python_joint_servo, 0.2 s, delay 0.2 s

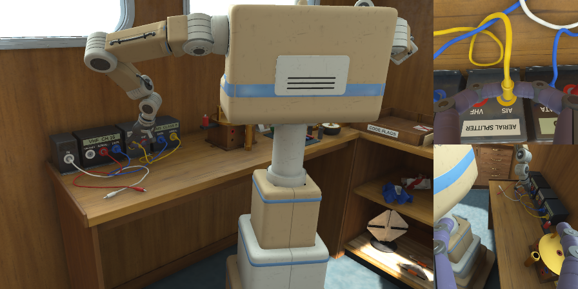R joints 72 43 -35 105 -83 42 142, 319 -117 451, -26 86 -44, 93 34 11, 126, tips 0 -74 146, 0 74 147. L joints 57 77 -101 112 -27 -46 44, 341 499 69, 44 26 -86, -51 86 0, 8, tips 0 15 129, 0 -10 130. Torso joints 622. Base. Camera -967 343 562, 93 -11 -35, -11 -99 2
right.servo_j([1.251, 0.756, -0.618, 1.840, -1.444, 0.730, 2.474])
right.gripper.move(0.126)
right.move_thumb(0.000, -0.074, 0.146)
right.move_index(0.000, 0.074, 0.147)
left.servo_j([0.989, 1.348, -1.761, 1.948, -0.473, -0.805, 0.775])
left.gripper.move(0.008)
left.move_thumb(0.000, 0.015, 0.129)
left.move_index(0.000, -0.010, 0.130)
torso.move(0.622)
base.move(0.000, 0.000, 0.000)

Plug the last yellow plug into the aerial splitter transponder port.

right.servo_j([1.250, 0.756, -0.617, 1.842, -1.444, 0.731, 2.475])
left.servo_j([0.970, 1.282, -1.760, 1.812, -0.432, -0.747, 0.744])
left.gripper.move(0.000)
left.move_thumb(0.000, 0.006, 0.124)
left.move_index(0.000, 0.004, 0.120)
